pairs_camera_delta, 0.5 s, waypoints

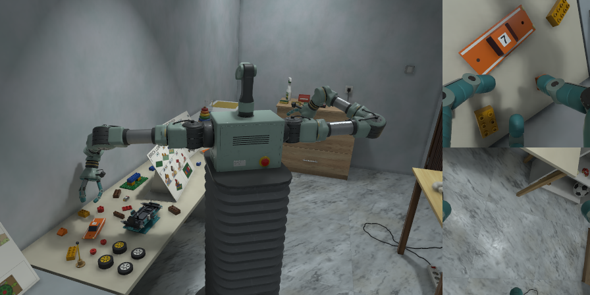R 407 -122 1712, -40 59 70, 55 -46 70, 142, tips 0 -82 147, 71 41 147, -71 41 147. L -631 245 1481, -4 97 -22, -5 -23 -97, 52, tips 0 34 147, 29 -17 146, -29 -17 146. Base. Camera 901, 2 -93 -37

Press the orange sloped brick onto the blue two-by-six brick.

R: position x=-1 y=+0 z=-6 rotation rx=+0.3 ry=+0.0 rz=+0.0 | L: position x=-1 y=+2 z=-4 rotation rx=+0.3 ry=-0.1 rz=+0.0 grip=-1 thumb thumb_x=+0 thumb_y=+0 thumb_z=+0 index index_x=+0 index_y=-1 index_z=+0 middle middle_x=+0 middle_y=+0 middle_z=+0
